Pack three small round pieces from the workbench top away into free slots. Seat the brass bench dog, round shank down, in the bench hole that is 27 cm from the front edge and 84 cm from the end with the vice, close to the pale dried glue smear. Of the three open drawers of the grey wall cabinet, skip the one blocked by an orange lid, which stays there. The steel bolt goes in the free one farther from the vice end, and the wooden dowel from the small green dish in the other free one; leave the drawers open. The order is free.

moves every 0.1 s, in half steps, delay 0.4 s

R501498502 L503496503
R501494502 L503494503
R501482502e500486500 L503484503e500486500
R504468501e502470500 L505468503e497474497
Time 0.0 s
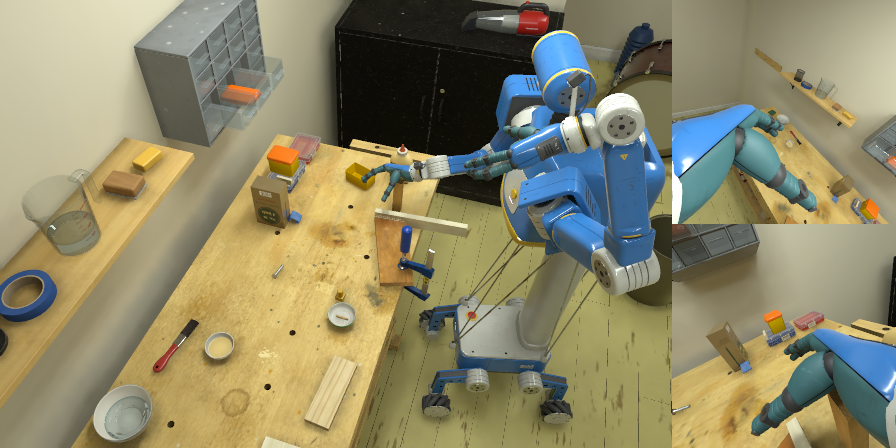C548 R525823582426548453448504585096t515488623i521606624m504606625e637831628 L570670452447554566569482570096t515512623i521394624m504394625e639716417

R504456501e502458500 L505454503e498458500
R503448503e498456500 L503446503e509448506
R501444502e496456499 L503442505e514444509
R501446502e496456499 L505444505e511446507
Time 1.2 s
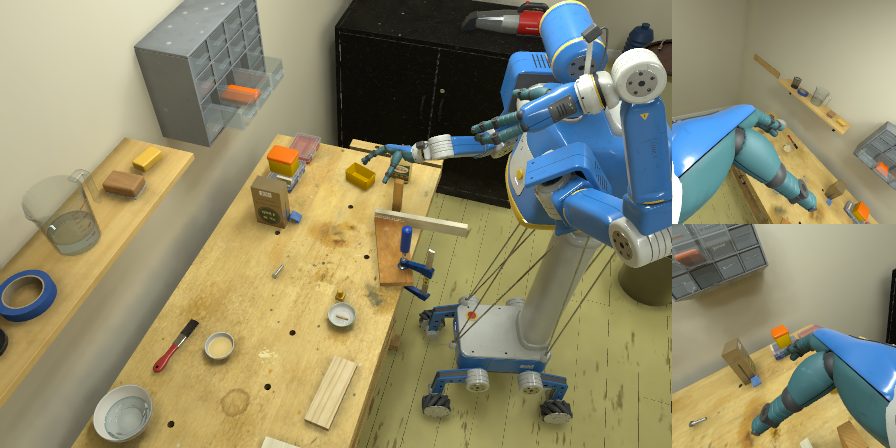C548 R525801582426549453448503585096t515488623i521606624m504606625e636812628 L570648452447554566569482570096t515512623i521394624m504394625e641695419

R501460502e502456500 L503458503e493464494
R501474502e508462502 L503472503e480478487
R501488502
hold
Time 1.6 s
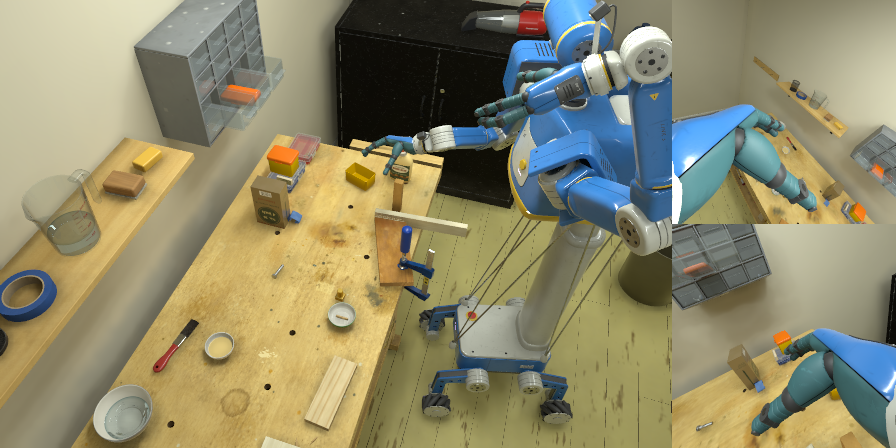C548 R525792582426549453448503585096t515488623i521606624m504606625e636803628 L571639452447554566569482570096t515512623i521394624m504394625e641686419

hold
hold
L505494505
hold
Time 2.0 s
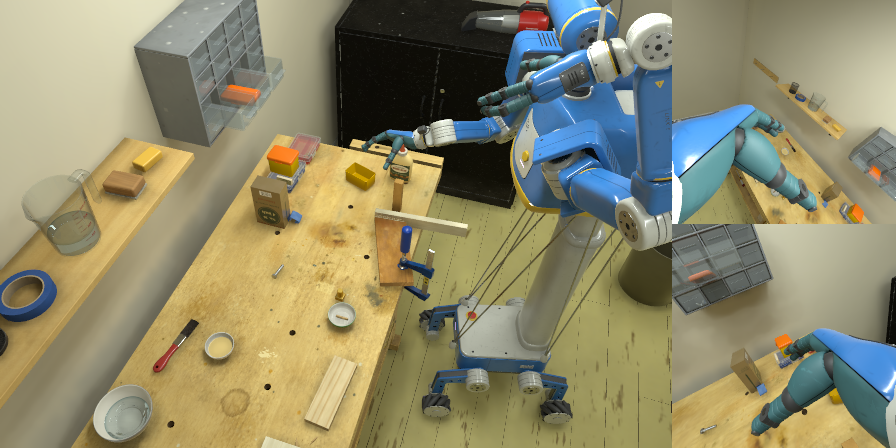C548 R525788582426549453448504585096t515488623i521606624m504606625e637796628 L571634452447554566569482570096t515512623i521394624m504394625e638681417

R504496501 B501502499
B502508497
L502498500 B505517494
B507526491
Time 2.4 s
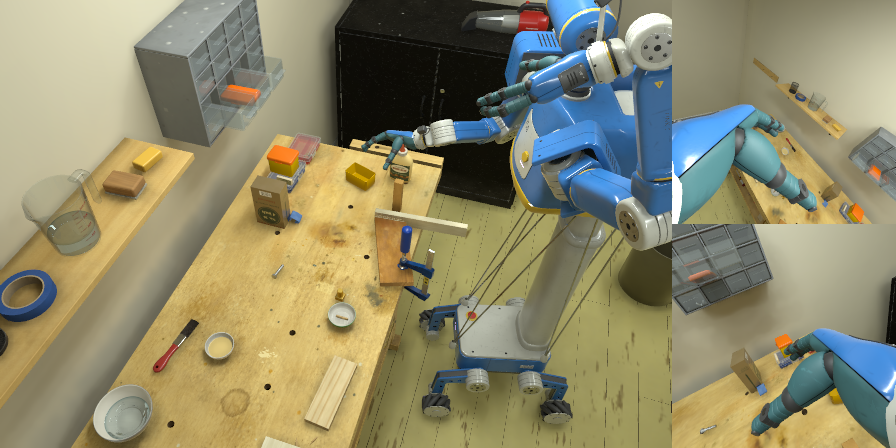C548 R525788582426549453448503585096t515488623i521606624m504606625e637796628 L570634452447554566569482570096t515512623i521394624m504394625e639681417

B510535488
B512543485
B515549483
B516554481
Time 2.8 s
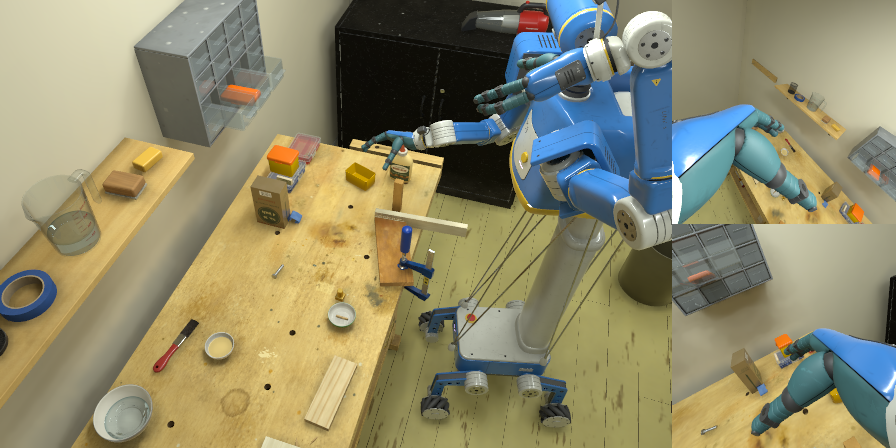C548 R525788581425548454449504586096t515488623i521606624m504606625e636796625 L569633452448554566570483569096t515512623i521394624m504394625e636681414

B518558479
B519563478
B520565477
B520566476
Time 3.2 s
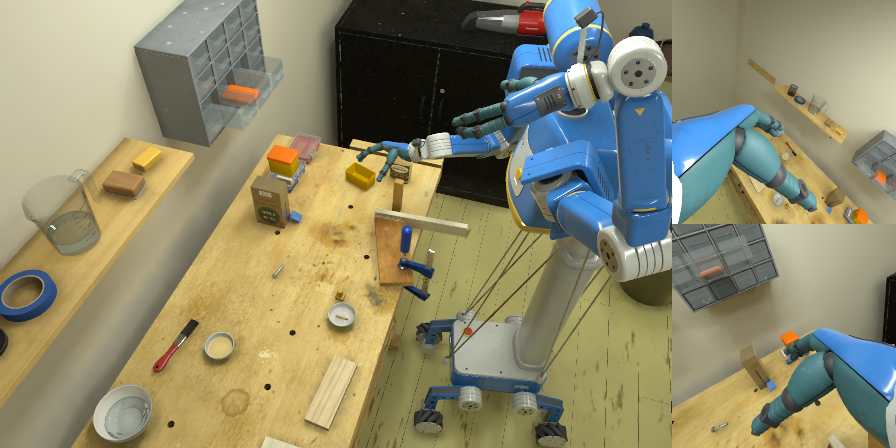C548 R519788567423548458453504588096t515488623i521606624m504606625e633796608 L557634435451554569573482566096t515512623i521394624m504394625e624681398

B521567476
B520566477
B520564478
B518560479
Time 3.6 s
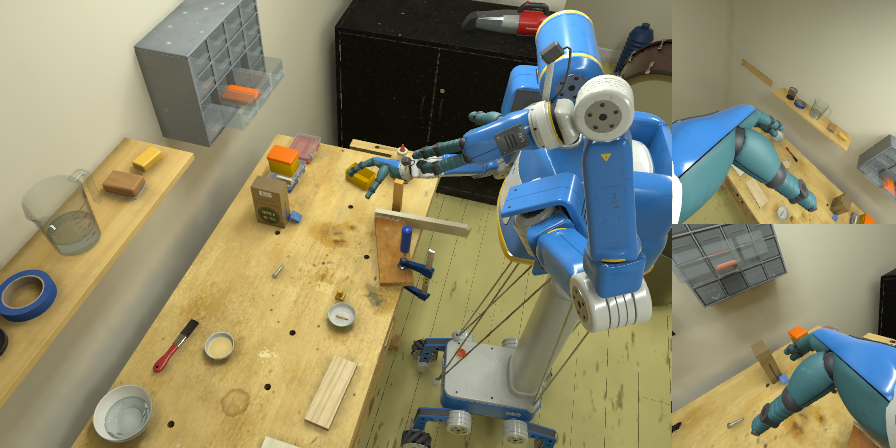C548 R512788552421548462459504591096t515488623i521606624m504606625e628796584 L542634418455554572577482561096t515512623i521394624m504394625e605681375

B517556480
B515550482
B513543485
B510535487
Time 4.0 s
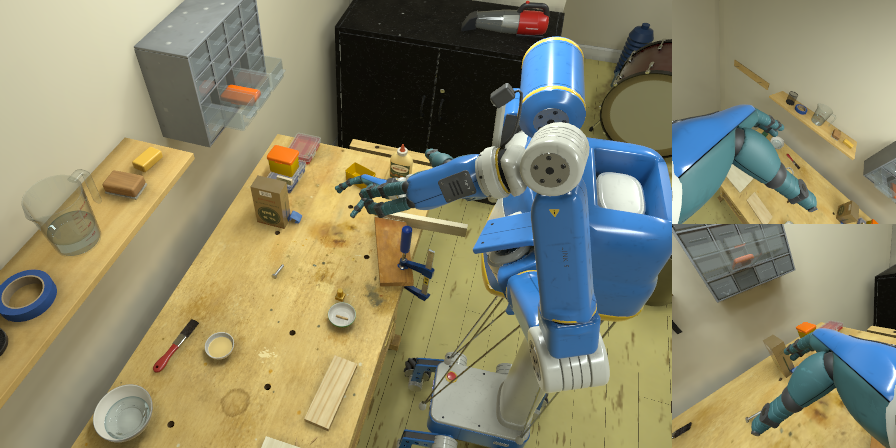C548 R501788531418549469466503594096t515488623i521606624m504606625e620796559 L519635395461554575582482555096t515512623i521394624m504394625e583681351

B508528490
B506519493
B503510497
hold
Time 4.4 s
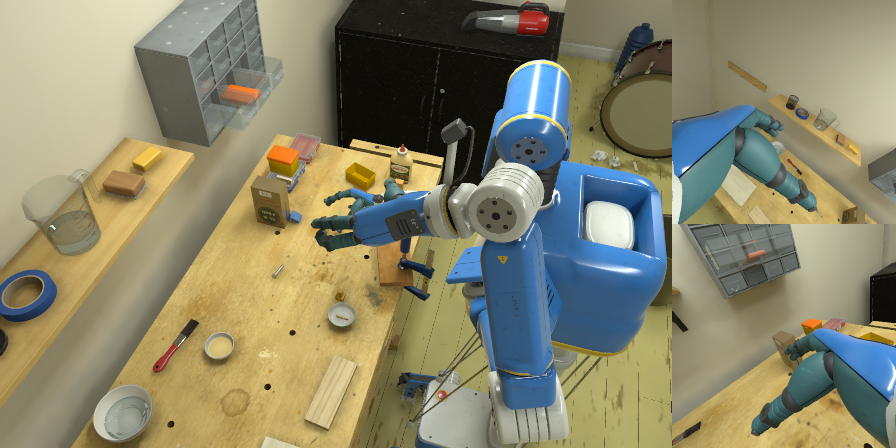C548 R492788519417549473471503596096t515488623i521606624m504606625e613796539 L504635382465553577584482551096t515512623i521394624m504394625e565680334

hold
hold
hold
hold
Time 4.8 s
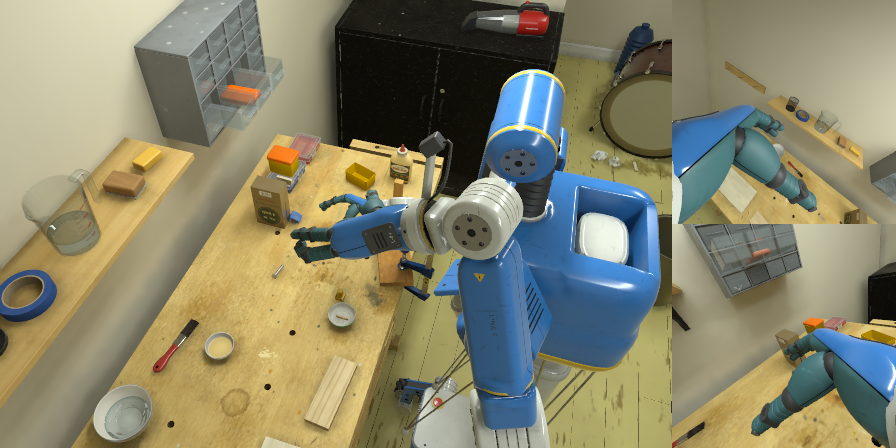C548 R489788515417549474472503596096t515488623i521606624m504606625e610796532 L498635378467554578585482549096t515512623i521394624m504394625e557680328

hold
hold
hold
hold
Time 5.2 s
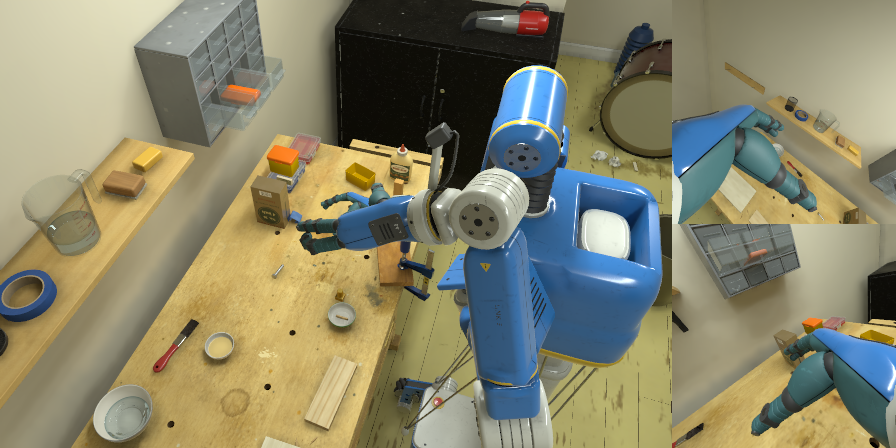C548 R491788517416548474472504596096t515488623i521606624m504606625e610796532 L500634380466554577585482549096t515512623i521394624m504394625e557680328

hold
hold
Li499500500m500507500
Li497500500m500533494
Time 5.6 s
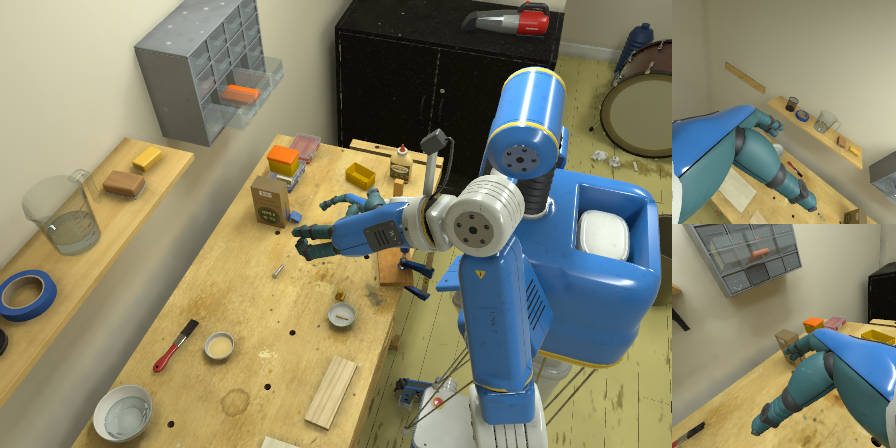C548 R490788516417549474472503596096t515488623i521606624m504606625e609796531 L499634378466553578585482549096t515512623i521394624m504394625e556681327

Li495500500m501556473
Li495500500m502552456
Lm502529460
Lm501509477
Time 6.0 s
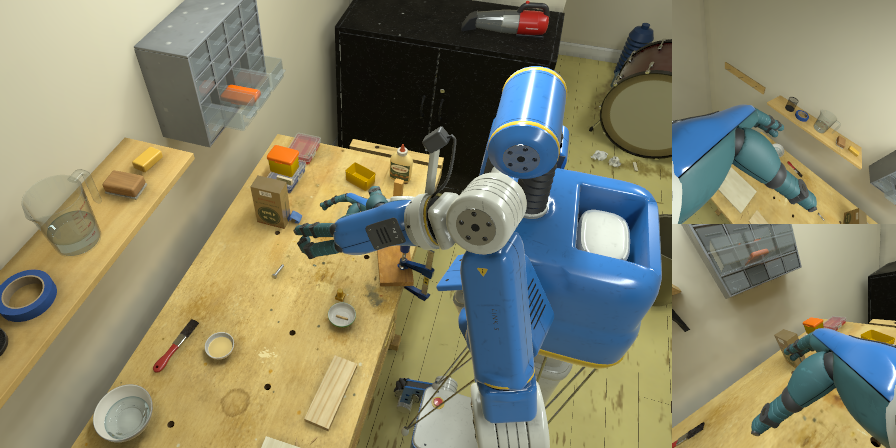C548 R490788516416549474472504596096t515488623i521606624m504606625e610796531 L500634379466554577585482549096t515512623i521394624m504398625e556681327

Lm500503491
Lm500501494
hold
hold
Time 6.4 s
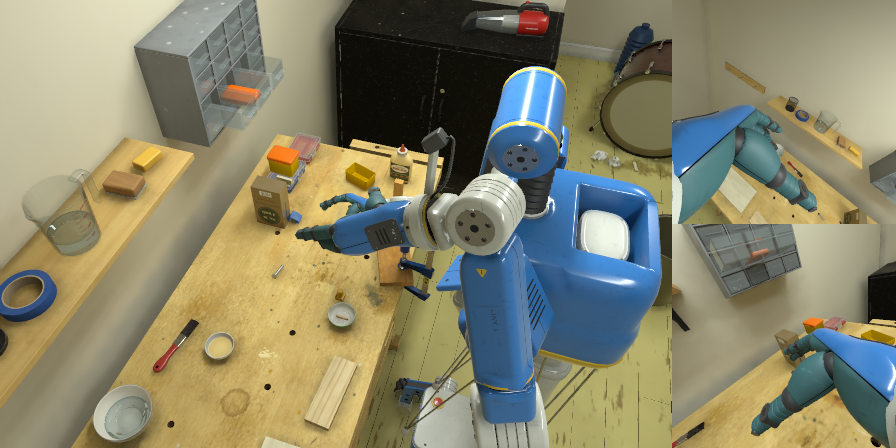C548 R490788516417549474472503596096t515488623i521606624m504606625e609796531 L499634379466554577585482549072t515512623i515395624m506455582e556681327

Rm500497500
Ri498500500m500480498
Ri496500500m500453483
Ri495500500m502444459
Rm502459454
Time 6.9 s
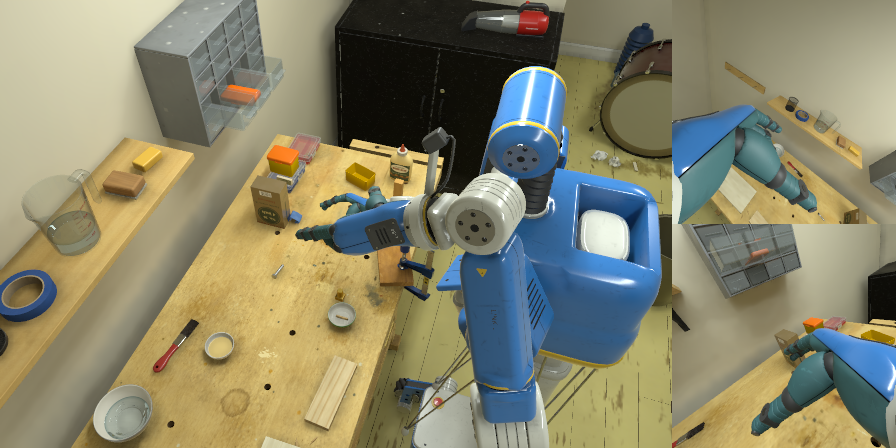C548 R490788516417549474472503596096t515488623i521606624m504606625e609796531 L499634379466554577585482549072t515512623i515395624m506457574e556681327

Ri498500500m502483466
hold
hold
hold
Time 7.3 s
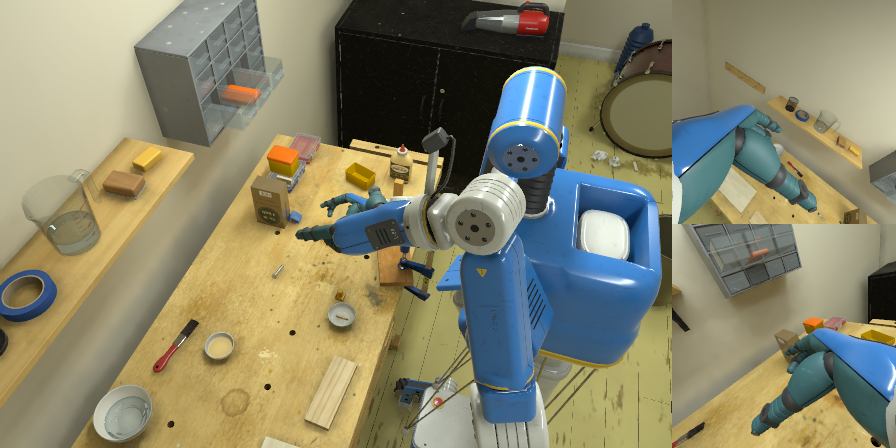C548 R490788516417549474472503596080t515488623i518606624m504560609e609796531 L499634379466554577585482549072t515512623i515395624m506457574e556681327

R501496502t500501500i499499500m500500499 L503500505500502500500t500499501i500502501
R493484504502492499500t500511501i499489501 L499516522499510498500t500488502i500517502
R482472506502486499500t500512501 L494536544497520493500t500487501
R473466508502482499500t500515501i500485501 L487556563496530491500t500486501i500513500
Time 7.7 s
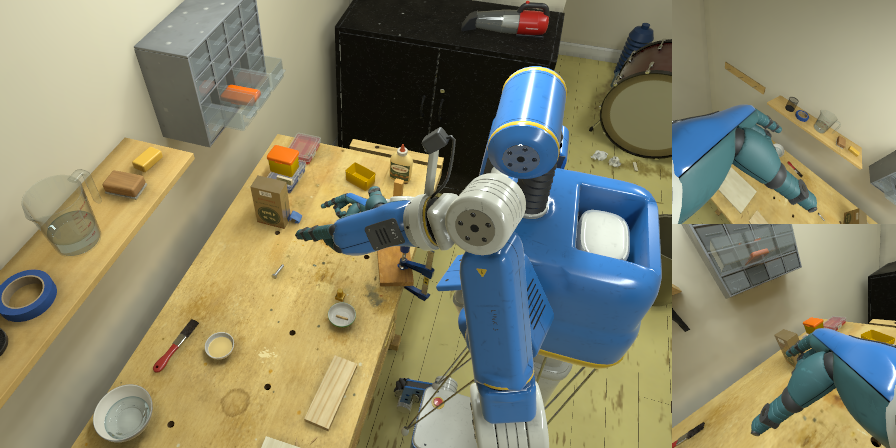C548 R490788516417549474472503596072t515488623i516605624m506544575e609796531 L499634379466554577585482549072t515512623i515395624m506457574e556681327

R469464511503480497500t500513500i500487500 L483568574496536491500i500509499
R467462511505478497500t500513500i500487500 L482574578494538490500i500511500
R467458511505476497500t500505500i500496500e462462559 L484572578494538492500t500498498i500511500
R471454510505476497500t500517499i501485499m500500498e462456559 L488574577495538495500t500492499i500505500
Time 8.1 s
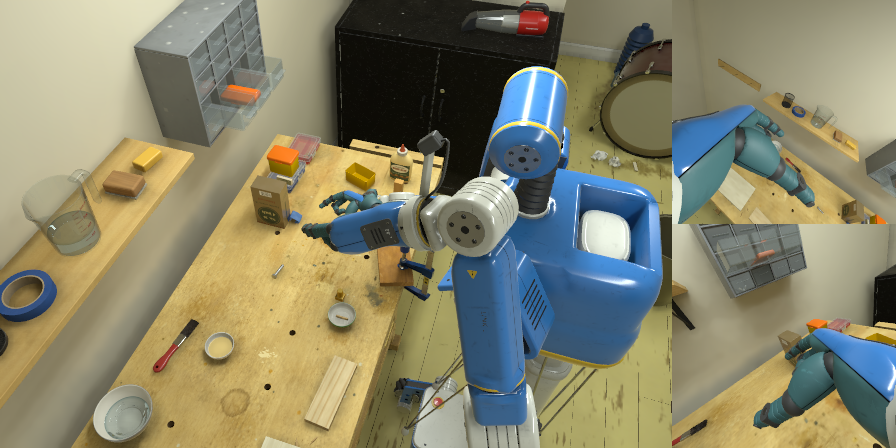C548 R488785516418549471468502595058t515496624i515596625m506544574e607795535 L499638383473555579588481544057t515505624i515409626m506457574e552683327

R473450510506476499500t500503500i500496500m501500500e461454554 L492574576495538495500t500489500i500503500
R473452508506476499500t501516498i502483498m500500498 L490576576495538495500t500489500
R471452510506476499500t500496500i500504500m500500501 L488578575497540497500t500498500i500506499
R469450509506476499500 L488582575496540499500t500488498i501517497m500500498
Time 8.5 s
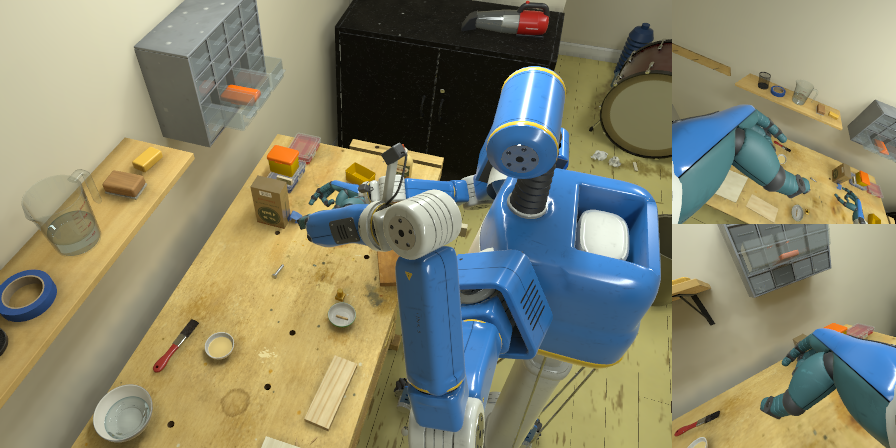C548 R482779517424552461455501590038t515510624i515583625m506544574e599789545 L496652396494558581594476523043t515496625i515419625m506457574e536693328

R469450509506476499500i499509501 L489582573496540501500t500498500i500503500m501500500
R471446508506478501500 L489584573495540503500t501486498i501509498m500500498
R474446506506478501500 L491584572497538503500t500502501i499491502m500500501
R474446506506476501500 L494586570499538506500i499492501
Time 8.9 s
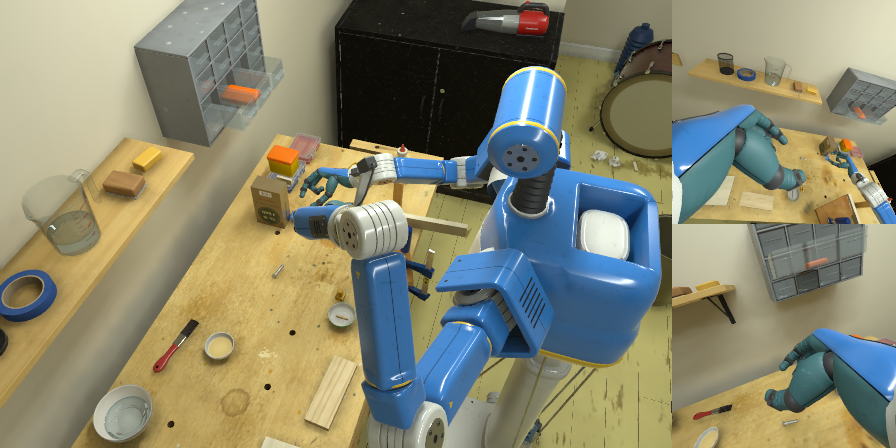C548 R475768519433555450439497579020t516522624i516570624m506544573e591779555 L494670414522561576596473494029t515485624i515424625m506457574e523704332

R474444506506476501500 L494588568498538508500
R476442505507478504500 L494590568498536510500
R478444505507478506500e473448520 L495590567497536512500
R481444504507478506500 L498592563497534514500t500501500
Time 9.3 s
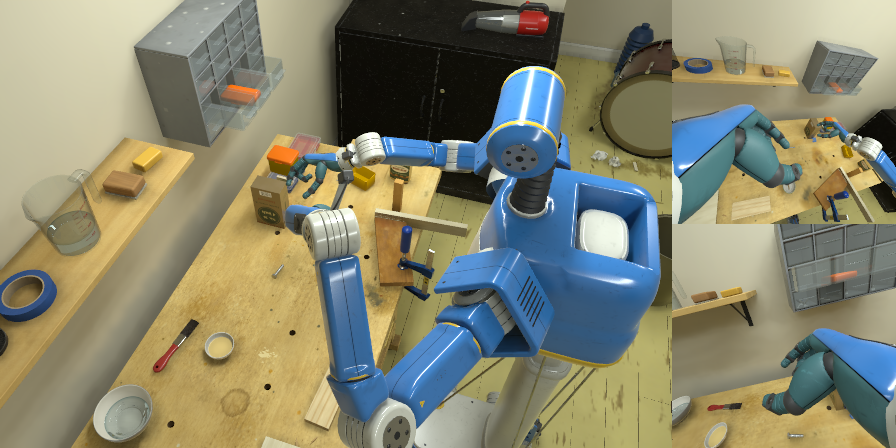C548 R468758520442558442427494568032t515514624i515579625m506544574e584769562 L491688429541564565591474468016t516476624i516433624m506457573e513715338

R481442504507478506500 L498594561496532516500
R483442502508478508500 L501594558497530520500
R485442501508478510500 L501596556497528522500
R490446500506480510500 L504598552497524522500
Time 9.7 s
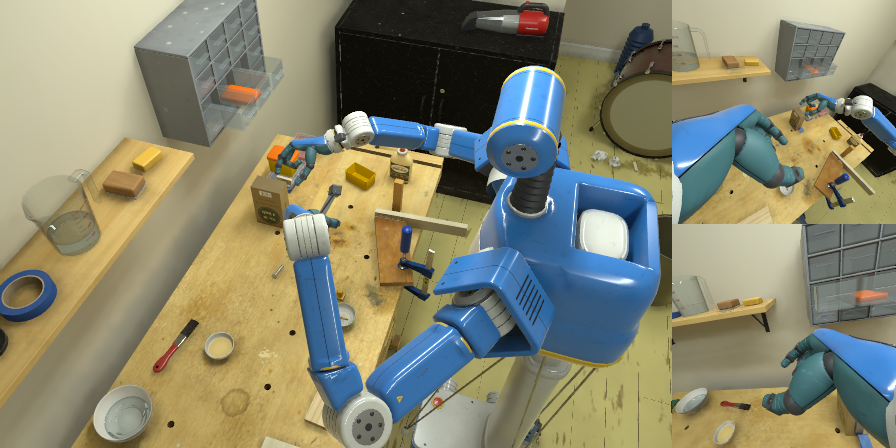C548 R463747520451560436417489554032t515514624i515579625m506544574e577758567 L490708442553568551581479445026t515481625i515424625m506457574e505728347

R492450500504480511500 L505596548496522524500
R494456501503480513500 L507598547496520526500
R496460499503480515500 L510600545494518527500
R499464498502482517500 L510600545493514529500
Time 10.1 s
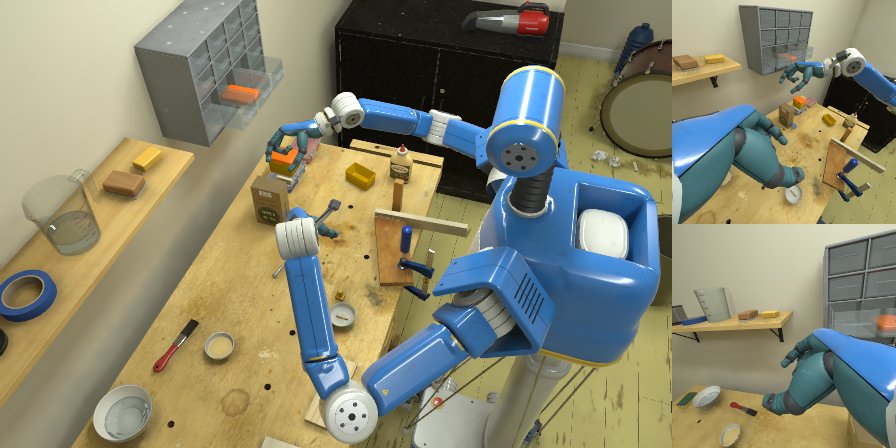C548 R459736521459561432410482539032t515514624i515579625m506544574e572750569 L489729454553576537568487428026t515482625i515424625m506457574e502739355

R499470498500482516500 L510600544493510529500
R500480498496484516500 L513602540491506529500
R500490500494484517500 L514600538489502530500
R502500500492484517500 L516602539489498530500
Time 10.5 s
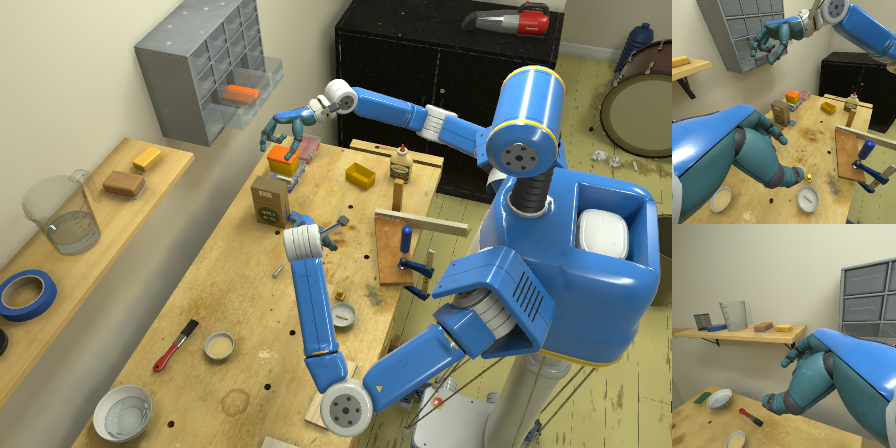C548 R457727521464559428407473525032t515514624i515579625m506544574e568746569 L490750464544586527558495419027t515482625i515424625m506457574e502749361

R502504500490486516500 L517604541487496530500
R500510500488486516500 L517604541484492531500
R500514500488486518500 L515602541483488529500
R498518501488488518500 L517602541481484528500
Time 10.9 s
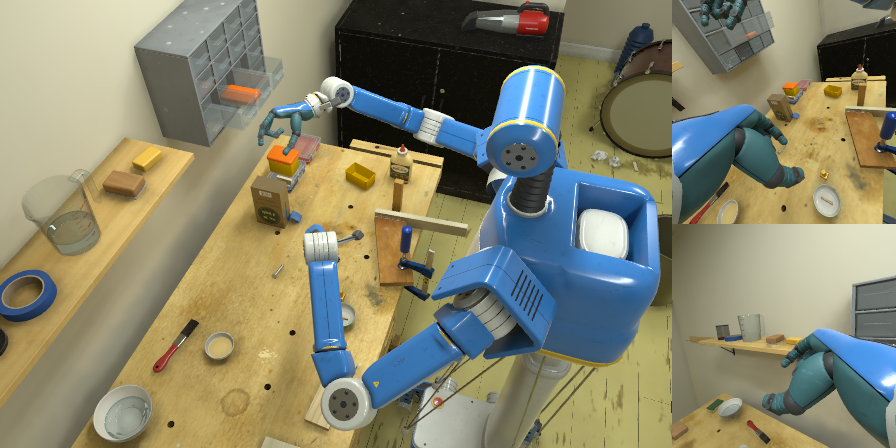C548 R456723520466554423408463515032t515514624i515579625m506544574e566749566 L491772473526595519554501416027t515482625i515424625m506457574e503756366

R498524501486488515500 L517604541480482526500
R498526501484488515500 L517598541480480524500
R496528501484488515500 L515594541481478520500
R494528501485490513500 L514584538482478516500
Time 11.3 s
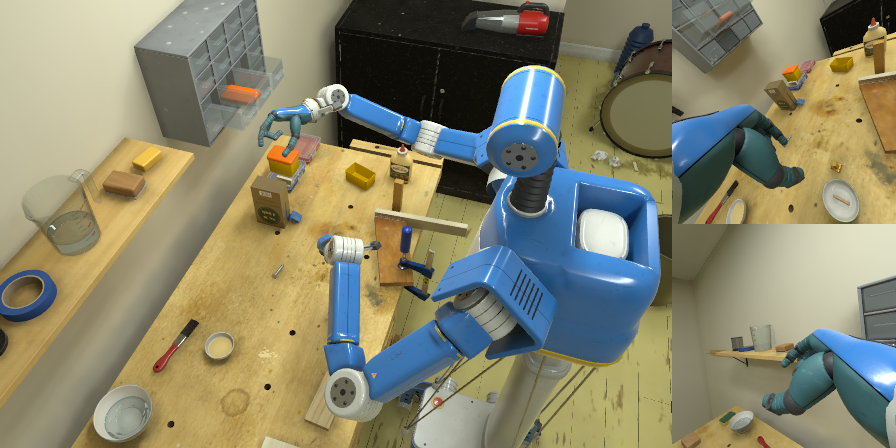C548 R456725521468544416412453508032t515514624i515579625m506544574e564757561 L493794481506599509558504418027t515482625i515424625m506457574e506766375

R494528501485490513500 L511574533483480512500
R494526501487492511500 L510560527485482511500
R494524501489492510500 L507548522490486508500
R496520499490494508500 L507534516493490504500
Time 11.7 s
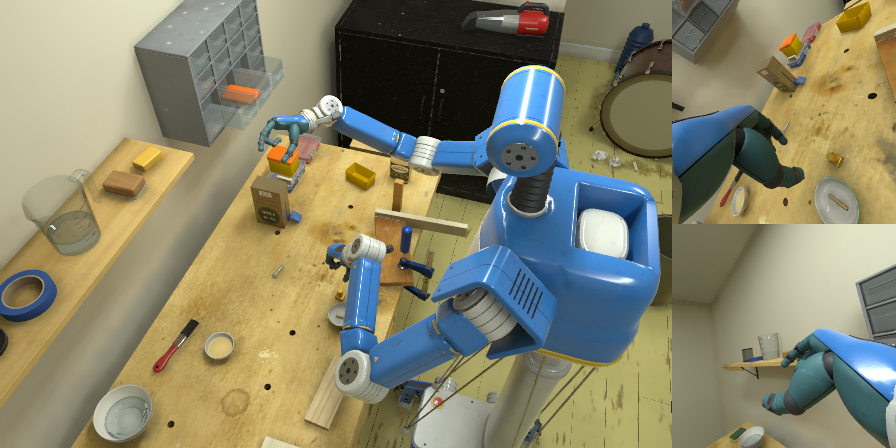C548 R455730521472531409417444507032t515514624i515579625m506544574e562765553 L496816489489599493568503427027t515482625i515424625m506457574e511776391

R497516497490494506500 L506524510495492503500
R499508496 L503510505
R501498496500498502500
L500496498500500500500
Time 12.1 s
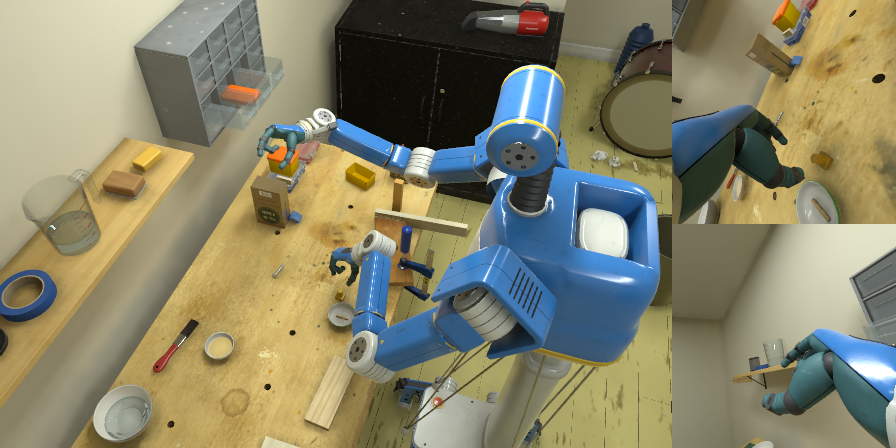C548 R454736522476520405422438507032t515514624i515579625m506544574e558769546 L498830495483597481577501436027t515482625i515424625m506457574e517781404

hold
hold
L501498496
hold
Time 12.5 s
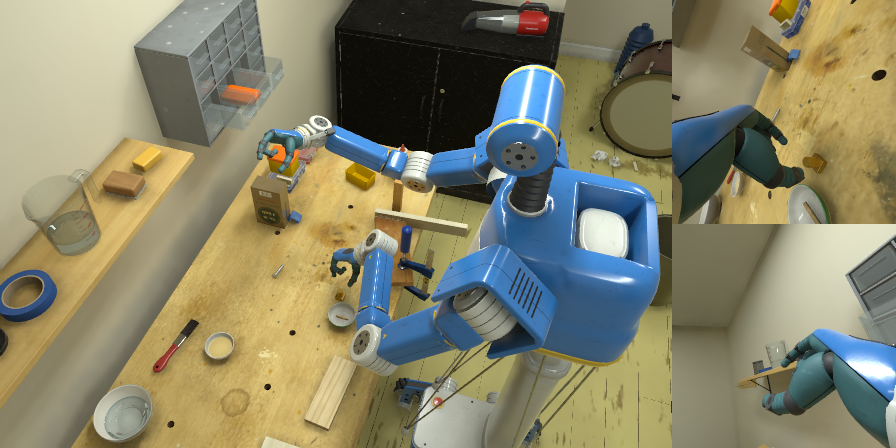C548 R453738522478515404423436508032t515514624i515579625m506544574e556769543 L498833497483596478579500439027t515482625i515424625m506457574e519782408

R503494495 L501498494
R504494493 L501496494e492496498
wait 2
R501496496
hold
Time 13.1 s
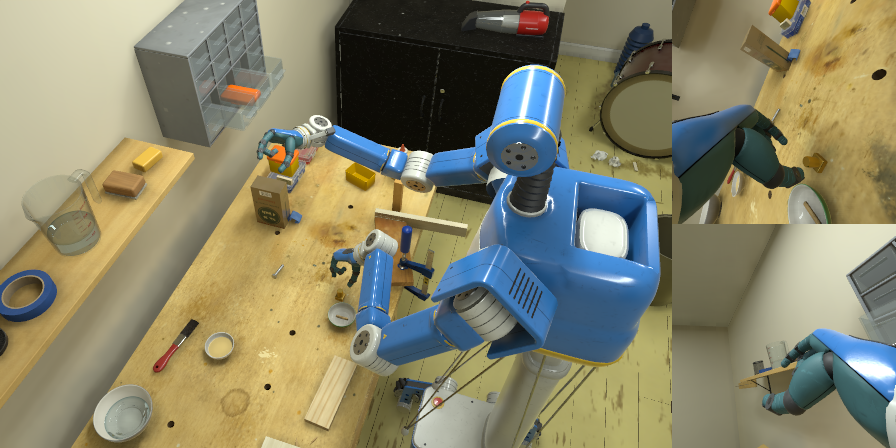C548 R453738522478515404424436508032t515514624i515579625m506544574e556769543 L498833497483596478579500439027t515482625i515424625m506457574e519782408

L500502498t500494500i500505500
L501520496
L499538496i500505500
L497548493t500495500i500506500
L496548493t500496500
